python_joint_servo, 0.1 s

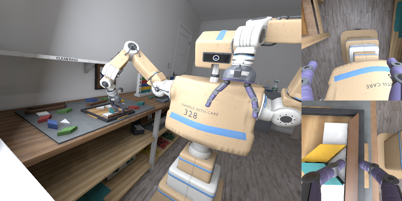R joints -3 135 -21 121 -70 37 20, 128 -532 829, -48 -1 -88, -2 100 0, 25, tips 0 -21 146, 0 21 147. L joints 162 13 -91 109 -74 65 -74, 228 96 1032, 0 0 -100, -1 -100 0, 126, tips 0 75 146, 0 -74 147. Torso joints 318. Base. Camera 779 104 1145, -83 -51 -24, -54 83 11
right.servo_j([-0.060, 2.351, -0.370, 2.103, -1.223, 0.642, 0.353])
right.gripper.move(0.025)
right.move_thumb(0.000, -0.021, 0.146)
right.move_index(0.000, 0.021, 0.147)
left.servo_j([2.826, 0.221, -1.592, 1.910, -1.289, 1.134, -1.294])
left.gripper.move(0.126)
left.move_thumb(0.000, 0.075, 0.146)
left.move_index(0.000, -0.074, 0.147)
torso.move(0.318)
base.move(0.000, 0.000, 0.000)

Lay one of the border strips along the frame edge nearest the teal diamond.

right.servo_j([-0.035, 2.377, -0.378, 2.100, -1.238, 0.671, 0.326])
right.gripper.move(0.050)
right.move_thumb(0.000, -0.034, 0.146)
right.move_index(0.000, 0.033, 0.147)
